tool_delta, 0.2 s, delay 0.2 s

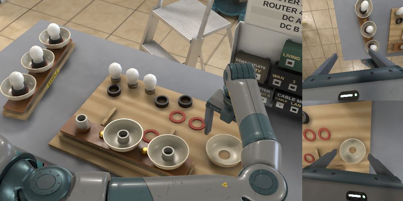R 225 973 824, 0 100 0, 77 1 -63, 128. L -590 712 1193, 0 100 0, 91 0 -43, 128. Base. Camera 1917, 0 70 72, 100 1 0

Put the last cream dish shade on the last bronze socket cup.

R499500536 L500500500 B500500500
